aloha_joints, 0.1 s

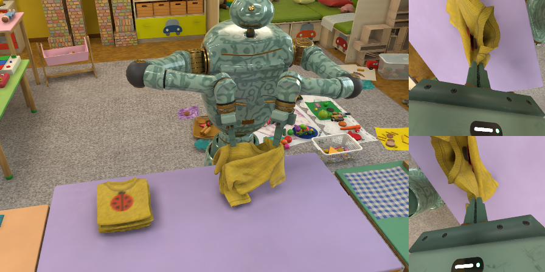R joints 123 51 -105 127 112 -86 26, 475 -173 934, 25 13 -96, 94 -26 22, 2. L joints 97 15 -76 101 111 -110 -15, 513 -23 936, 21 -21 -96, -69 66 -29, 3. Torso joints 217. Base. Camera 1509 -517 1683, -81 19 -55, 23 97 -1
[1.695, 0.266, -1.320, 1.761, 1.930, -1.915, -0.265, 0.03, 2.145, 0.888, -1.828, 2.213, 1.955, -1.496, 0.445, 0.02, 0.217, 0.000, 0.000, 0.000]

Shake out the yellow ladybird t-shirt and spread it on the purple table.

[1.771, 0.274, -1.348, 1.777, 1.976, -1.930, -0.104, 0.00, 2.186, 0.882, -1.812, 2.206, 1.992, -1.534, 0.407, 0.00, 0.217, 0.000, 0.000, 0.000]
